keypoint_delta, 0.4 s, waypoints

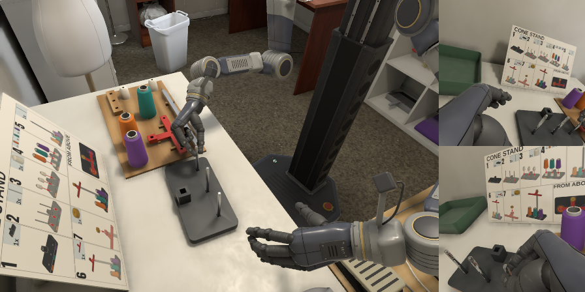R -46 566 523, 37 62 -69, -89 2 -46, 0, tips 17 37 124, 16 53 125, 7 45 63, -10 43 56, -22 42 51. L 126 492 280, -43 57 70, 85 0 52, 96, tips 15 12 123, 21 -106 124, 4 -106 125, -13 -107 122, -28 -104 102. Base. Camera 663, 2 72 69, 100 -3 0

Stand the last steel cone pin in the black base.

R500507500501501502501501502t499515495i502485493m500500500r500500500l501499501 L500500500 B500500500
